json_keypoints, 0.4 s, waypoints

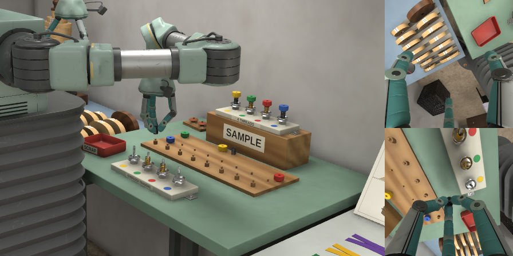R 412 -138 108, 1 0 -100, -63 77 0, 7, tips 0 -11 146, 12 6 146, -10 5 146. L 382 231 260, 0 0 -100, 0 -100 0, 142, tips 0 82 147, 71 -41 147, -71 -41 147. Base. Camera -494 -1268 559, 64 70 -30, 75 -66 4
{"right": {"points": [410.8, -138.0, 228.1, 420.1, -148.3, 108.2, 403.0, -127.5, 108.1], "thumb": [0.0, -10.6, 146.2], "index": [11.5, 6.3, 146.4], "middle": [-9.6, 4.8, 146.1]}, "left": {"points": [382.1, 231.5, 380.2, 382.0, 150.4, 260.2, 381.7, 312.5, 260.2], "thumb": [0.0, 82.0, 146.6], "index": [71.1, -41.0, 146.5], "middle": [-71.1, -41.0, 146.5]}, "base": [0.0, 0.0, 0.000]}

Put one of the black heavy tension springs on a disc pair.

{"right": {"points": [347.2, -130.1, 209.7, 351.9, -138.4, 89.7, 341.9, -121.1, 89.7], "thumb": [0.0, 1.7, 139.6], "index": [-5.3, -3.3, 135.7], "middle": [6.4, -1.2, 137.1]}, "left": {"points": [382.1, 231.5, 380.2, 382.0, 150.5, 260.2, 381.7, 312.6, 260.2]}}
